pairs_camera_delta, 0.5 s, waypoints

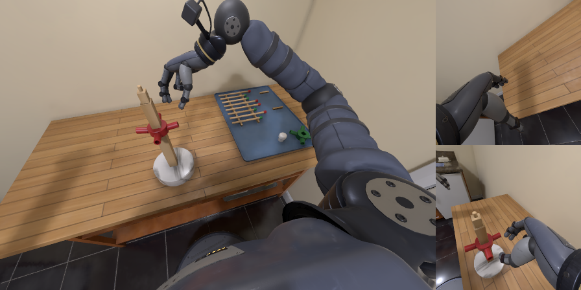R -121 -122 400, -28 87 41, -84 -42 34, 37, tips 15 20 125, 24 72 125, 6 72 126, -10 40 66, -21 39 60. L -519 131 242, 0 62 78, 42 71 -57, 96, tips 15 12 123, 21 -106 124, 4 -106 125, -13 -107 122, -28 -104 102. Base. Camera 506, 0 -62 -78

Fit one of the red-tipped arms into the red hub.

R: position x=+77 y=-17 z=+86 rotation rx=+6.9 ry=+11.8 rz=+6.5 grip=-21 thumb thumb_x=+0 thumb_y=+12 thumb_z=-1 index index_x=+0 index_y=-12 index_z=+0 middle middle_x=+0 middle_y=-12 middle_z=-1 ring ring_x=+0 ring_y=+0 ring_z=+0 little little_x=+0 little_y=+0 little_z=+0 | L: position x=+1 y=+0 z=+0 rotation rx=+0.0 ry=-0.1 rz=+0.0 | base forward=+0 left=+0 turn_left=+0.0
